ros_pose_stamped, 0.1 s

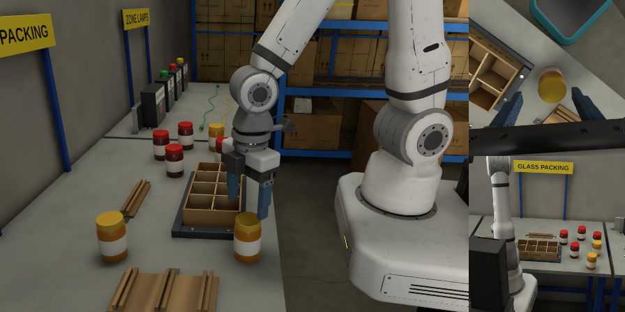R 371 126 123, 1 0 -100, -75 66 -1, 76. Base. Camera 313 702 479, 13 -90 -41, -99 -16 2
pose: {position: {x: 0.3706, y: 0.1258, z: 0.1225}, orientation: {x: -0.413, y: 0.910, z: -0.003, w: 0.003}}
gripper: {position: 0.0756}
base: {forward: 0.0000, left: 0.0000, turn_left: 0.000}

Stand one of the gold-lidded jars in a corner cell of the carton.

pose: {position: {x: 0.3646, y: 0.1358, z: 0.1222}, orientation: {x: -0.438, y: 0.899, z: 0.000, w: 0.001}}
base: {forward: 0.0002, left: 0.0000, turn_left: 0.000}
